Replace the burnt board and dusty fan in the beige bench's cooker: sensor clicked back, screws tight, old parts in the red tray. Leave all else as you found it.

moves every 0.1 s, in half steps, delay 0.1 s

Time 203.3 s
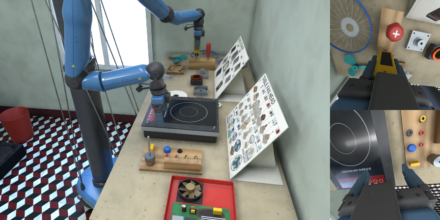C533 R496659482511599510485511402094e410609479 L557650689499600500482499402046e501580633

R588482576507462460500 L498422500
R594480586508460454460 L500420498
R596478589508460452460 L501432492
R598476589508462450460 L507454468499504496500
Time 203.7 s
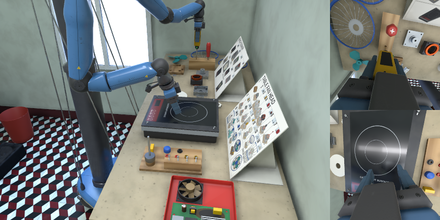C533 R514656498534592520515516402061e415610475 L557635689500600500482500402046e500581633

R600474587507464448460 L512476439499508494500
R598474587505466446460 L513492411499510492500
R598474587505468444470 L516500390499512492500
R594472586503470445500 L514506380499512492500
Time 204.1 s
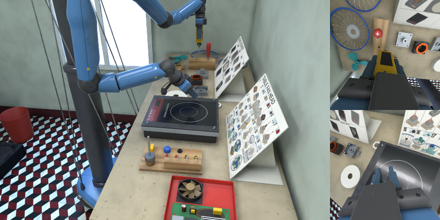C533 R536651518558573537546508412015e425611476 L559629677504600499477500403046e498588625

R587472583501476445500 L512506376499514492500
R575474574502484453500 L509506375499514492500
R562480565500490465500 L507504375497514492500
R547486551501494480500 L507502375497514492500
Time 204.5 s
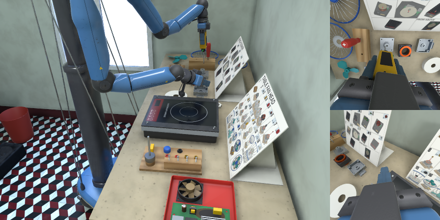C533 R555646537573546550561488422000e437612479 L562630650510599499467502406046e493598610

R531490539500498490500 L507500375497512492500
R514496520 L505498375497512494500
R503498506500500498500 L505498373497512496500
L505496371497512496500
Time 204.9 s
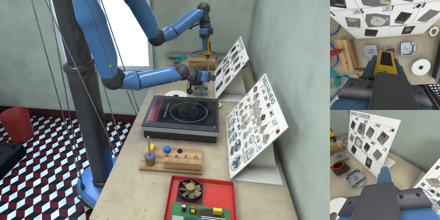C533 R563644546576539552561482423000e445611483 L564631622515599496458502409046e487604598

L503496374497512496500
L503498376495510497500
L505496375495508497500
L508496377498508498500
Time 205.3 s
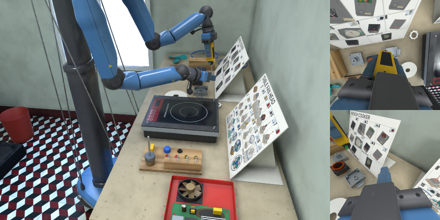C533 R563644546576538552561482423000e445611483 L565631594517598493451502413046e483606589

L508496381498506498500
L506496393498504498500
L505496410
L506496430498502500500
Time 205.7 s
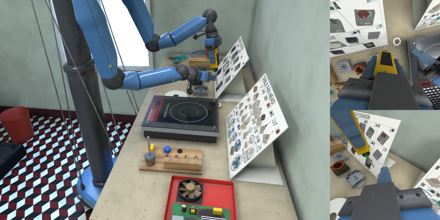C533 R563644546576539552561482423000e445611483 L567630569517598491447502415046e484606581

R500498502 L506496450
R508498511 L502496475
R514500522
R512498522 L500498500
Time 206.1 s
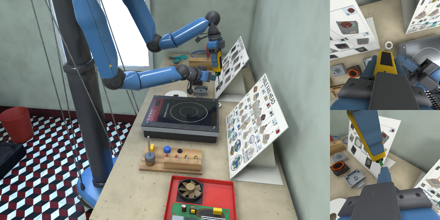C533 R563644546576539552561482423000e446611483 L568630557517598490446501416046e486605577

R509498517
R508498513
R506498509
hold
